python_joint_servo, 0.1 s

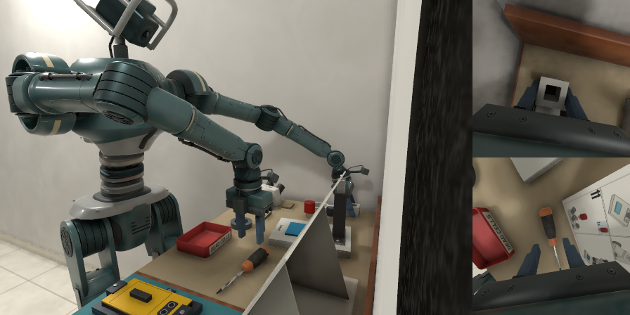R joints 90 -3 -118 81 -84 58 -7, 407 86 94, -1 8 -100, 100 0 -1, 45. L joints 63 60 -100 43 112 -39 -15, 510 607 17, 34 6 -94, 16 -99 0, 48. Torso joints 494. Base. Camera 793 -459 418, -61 77 -18, 79 62 -2
right.servo_j([1.574, -0.057, -2.057, 1.422, -1.471, 1.013, -0.117])
right.gripper.move(0.045)
left.servo_j([1.106, 1.042, -1.739, 0.746, 1.955, -0.672, -0.265])
left.gripper.move(0.048)
torso.move(0.494)
base.move(0.000, 0.000, 0.000)

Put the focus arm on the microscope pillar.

left.servo_j([1.106, 1.041, -1.737, 0.745, 1.955, -0.673, -0.267])
left.gripper.move(0.034)
